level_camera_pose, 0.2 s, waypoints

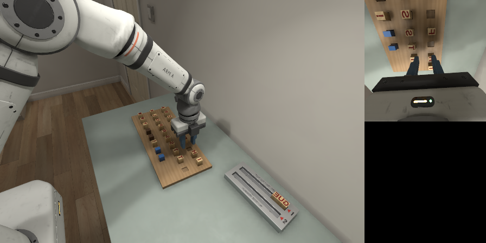R 28 493 456, 1 100 0, 88 -1 48, 32. Base. Camera 1417, 1 65 76, 100 -1 0
R507623364501600500588499548032 B500500500

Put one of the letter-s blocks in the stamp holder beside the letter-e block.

R497623371501600499587500550032 B499500500
